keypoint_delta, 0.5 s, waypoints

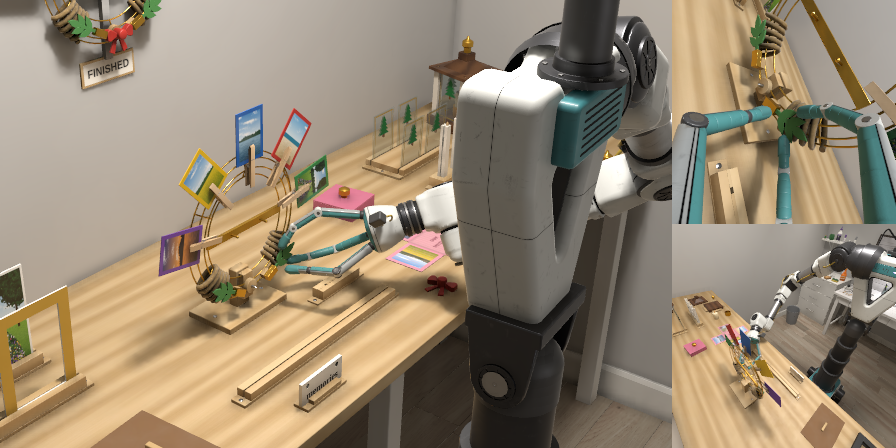R -63 853 1537, -94 34 -5, -18 -35 92, 35, tips 0 -24 200, 21 12 199, -21 12 200. Base. Camera 938, 1 46 89, 100 -2 0

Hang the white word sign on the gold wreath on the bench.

R512500490502505488497496512t500492500i506504500m495503500 B500500500
